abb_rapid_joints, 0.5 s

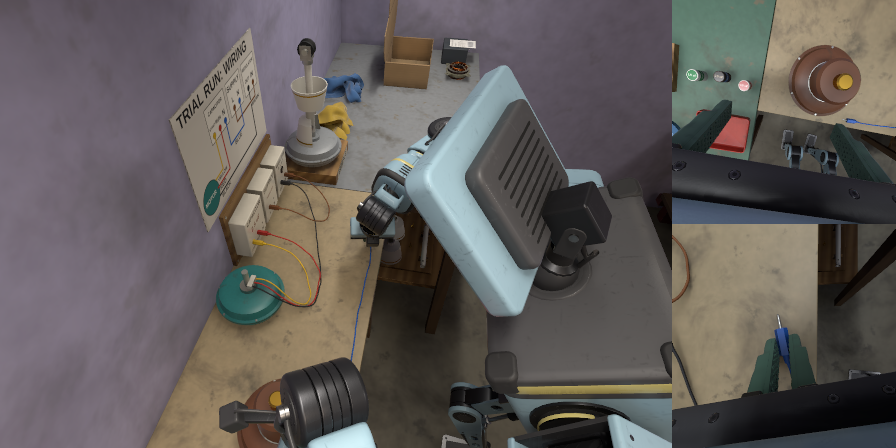R joints 113 57 -95 124 65 -106 143, 442 -338 42, 11 -46 -88, -97 -22 0, 13. L joints 149 61 -87 115 104 -102 55, 453 295 298, 25 0 -97, -1 -100 0, 110. Torso joints 379. Base. Camera 346 452 922, 16 -67 -72, -98 -22 -2
T_ROB_R: MoveAbsJ [112.7,56.5,-94.7,123.6,64.9,-106.4,143.4], vmax, fine, tool0;
T_ROB_R: g_MoveTo 12.8;
T_ROB_L: MoveAbsJ [148.9,60.6,-87.0,114.9,103.9,-101.6,55.3], vmax, fine, tool0;
T_ROB_L: g_MoveTo 110.0;
Set_torso [379.0];
Set_base [0.0,0.0,0.0];

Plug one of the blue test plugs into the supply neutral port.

T_ROB_R: MoveAbsJ [118.8,59.1,-95.2,118.8,62.0,-97.5,115.2], vmax, fine, tool0;
T_ROB_R: g_MoveTo 0.0;
T_ROB_L: MoveAbsJ [149.0,60.5,-86.9,114.9,104.0,-101.7,55.3], vmax, fine, tool0;
Set_torso [377.9];
Set_base [0.2,-0.1,0.0];
